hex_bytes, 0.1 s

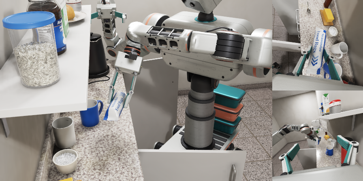R -146 352 1337, 9 7 -99, -100 -2 -9, 144. L -84 552 946, -29 80 -52, -96 -23 18, 49. Camera 711, -1 47 88, 100 3 0

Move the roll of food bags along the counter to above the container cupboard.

8008008008008008000027678137957857C78C1B81
